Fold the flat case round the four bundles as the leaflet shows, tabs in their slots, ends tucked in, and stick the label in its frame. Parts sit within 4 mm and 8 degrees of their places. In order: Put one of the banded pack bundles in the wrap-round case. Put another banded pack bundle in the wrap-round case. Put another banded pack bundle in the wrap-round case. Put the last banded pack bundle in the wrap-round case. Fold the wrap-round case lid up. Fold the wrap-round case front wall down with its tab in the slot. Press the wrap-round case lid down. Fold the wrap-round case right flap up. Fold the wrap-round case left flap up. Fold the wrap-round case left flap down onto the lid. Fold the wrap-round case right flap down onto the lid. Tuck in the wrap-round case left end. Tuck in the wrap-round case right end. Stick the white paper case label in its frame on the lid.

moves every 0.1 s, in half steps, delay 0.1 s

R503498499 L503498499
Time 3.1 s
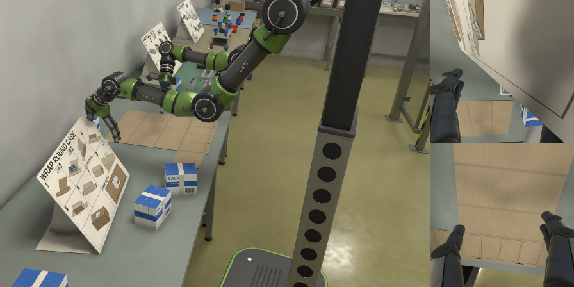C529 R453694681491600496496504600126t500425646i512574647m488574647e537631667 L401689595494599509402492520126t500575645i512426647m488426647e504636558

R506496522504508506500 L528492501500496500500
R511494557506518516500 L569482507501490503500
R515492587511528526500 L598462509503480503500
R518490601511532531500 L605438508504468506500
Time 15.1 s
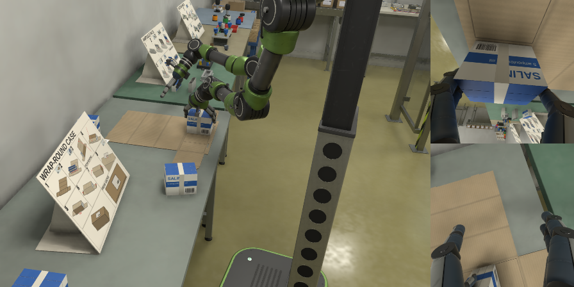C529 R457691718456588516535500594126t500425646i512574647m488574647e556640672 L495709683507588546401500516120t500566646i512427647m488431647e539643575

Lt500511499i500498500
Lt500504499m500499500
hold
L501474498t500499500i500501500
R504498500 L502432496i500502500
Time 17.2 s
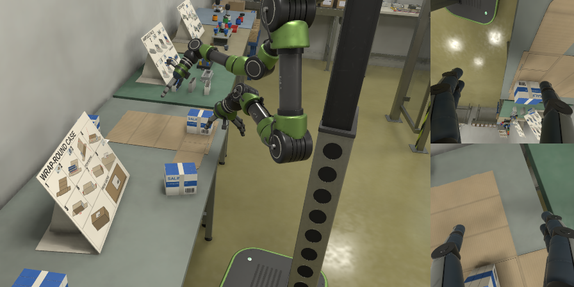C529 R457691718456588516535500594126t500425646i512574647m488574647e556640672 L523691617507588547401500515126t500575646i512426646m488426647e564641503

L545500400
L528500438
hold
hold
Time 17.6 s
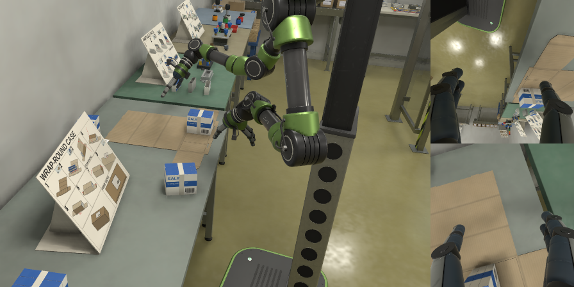C529 R457691718456588517535500594126t500425646i512574647m488574647e556640672 L530691602507588547401500516126t500575646i512426646m488426647e566634490

hold
hold
B501500501
B506503507
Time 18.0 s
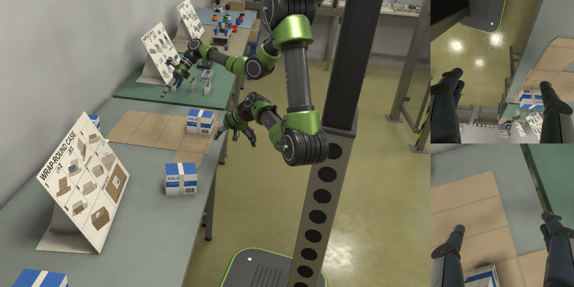C529 R457691718456588517535500594126t500425646i512574647m488574647e556640672 L530691601507588547401500516126t500575646i512426646m488426647e566633489

L501500498 B517510518
B529517530
B539522540
B545527548
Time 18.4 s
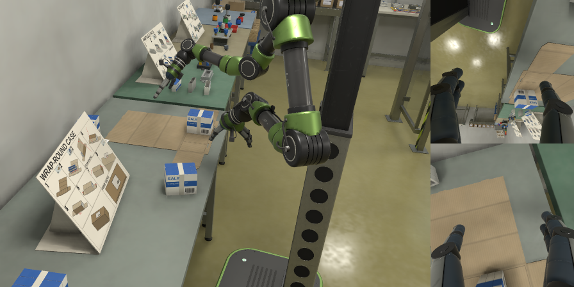C529 R445690711454588514530500595126t500425646i512574647m488574647e544640669 L523691597504588547401499511126t500575646i512426646m488426647e564633487

B549530552
B550530553
B548529551
B542526546
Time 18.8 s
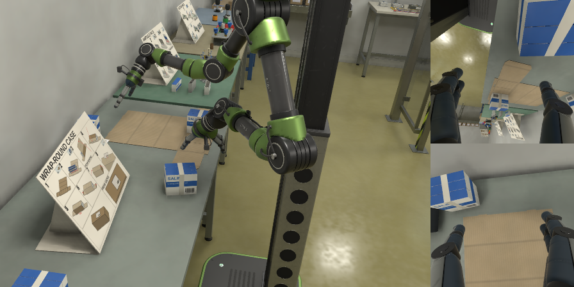C529 R397691677454588506513500599126t500425646i512574647m488574647e500640651 L493691578497588547400500493126t500575646i512426646m488426647e554633477

B534520537
B524514527
B513507514
hold
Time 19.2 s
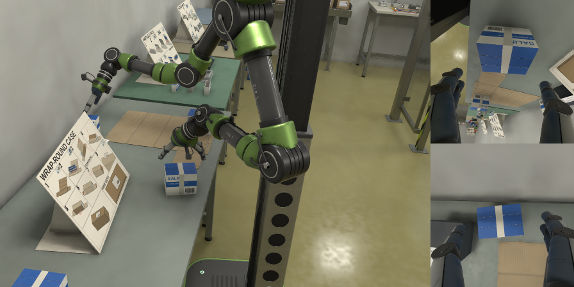C529 R375691654453588502504499600126t500425646i512574647m488574647e484640642 L480691565493588547401500484126t500575646i512426646m488426647e550633471

hold
hold
hold
hold
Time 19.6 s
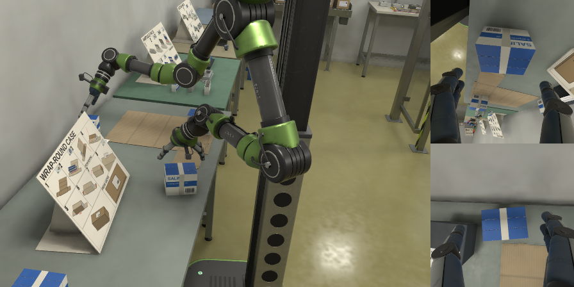C529 R375690654453588501503500600126t500425646i512574647m488574647e482640641 L481691566492588546401500483126t500575646i512426646m488426647e550633472

hold
hold
hold
hold
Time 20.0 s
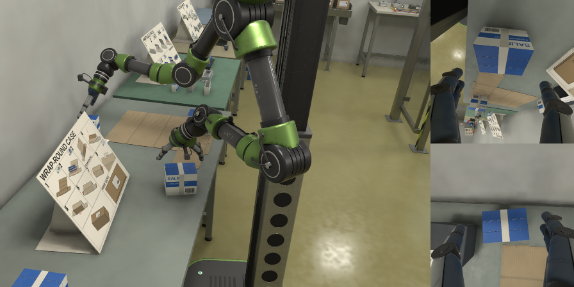C529 R373691653453588502503500600126t500425646i512574647m488574647e482640641 L480691565492588547401500483126t500575646i512426646m488426647e550633472

hold
hold
hold
R500528500 L500528500
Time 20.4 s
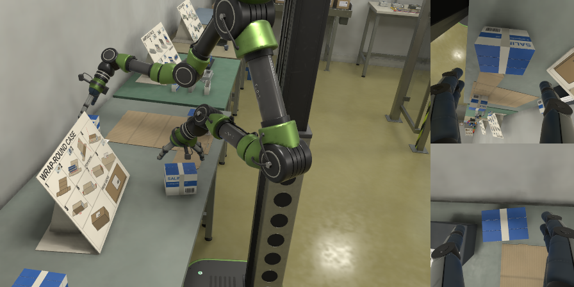C529 R374691654453588502503500600126t500425646i512574647m488574647e482640641 L480691566492588546401500483126t500575646i512426646m488426647e550633472

R497556501 L502556501
R499578502 L502578501
R499580502 L504578502
R502568501 L503568499
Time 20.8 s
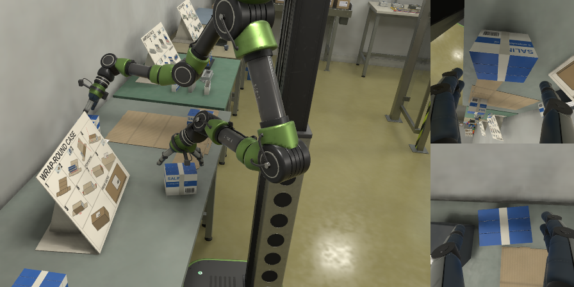C529 R373700654453588501503500600126t500425646i512574647m488574647e480639642 L480700566492588546401500483126t500575646i512426646m488426647e549635473

R502552501 L503552499
R503530499 L503532499
R504514500
hold
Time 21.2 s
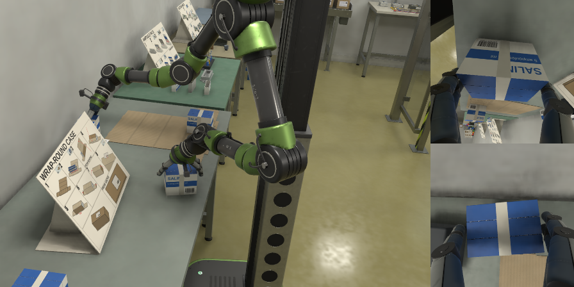C529 R373709654453588502503500600126t500425646i512574647m488574647e479638642 L480709566492588546401500483126t500575646i512426646m488426647e548636474

hold
hold
hold
Rt500508500i500492500m500492500 Lt500492500i500509500m500508500
Rt500512500i500488500m500488500 Lt500488500i500512500m500512500
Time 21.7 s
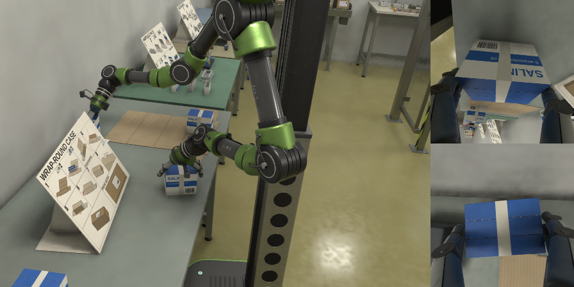C529 R374709654453588502503500600126t500427646i512571647m488572647e479638642 L480709566492588546401500483126t500573646i512429647m488429647e548636474

Rt500511500i500489500m500489500 Lt500489500i500511500m500511500
Rt500510499i500490499m500504499 Li500510500m500510500
Rt500504501i500497501m500497501 Lt500490503i500508502m500507502
Rt500517503i500486503m500483503 Lt500476503i500518503m500517503
Rt500531503i500473504m500472503 Lt500463502i500527503m500526503
